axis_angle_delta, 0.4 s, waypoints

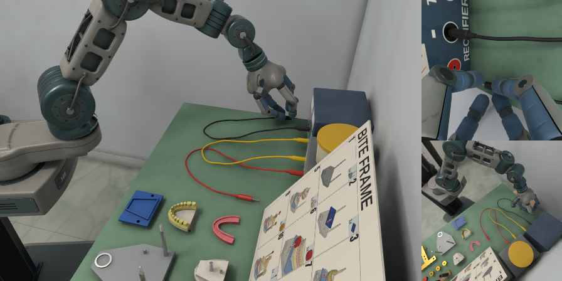R 754 151 41, 50 -8 -86, -49 79 -36, 23, tips 0 -29 158, 13 0 159, 0 13 159, -18 0 157. Base. Camera 533 -683 607, 1 78 -62, 100 -3 -2

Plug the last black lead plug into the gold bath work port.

position: -0.6 -1.8 5.5; rotation: -0.48 0.35 -0.80 1.1; gripper: 0.8; thumb: 0.0 0.0 0.0; index: -0.8 0.0 -0.4; middle: 0.0 -0.6 -0.3; ring: 0.0 0.0 0.0
base: 0.0 0.0 0.0
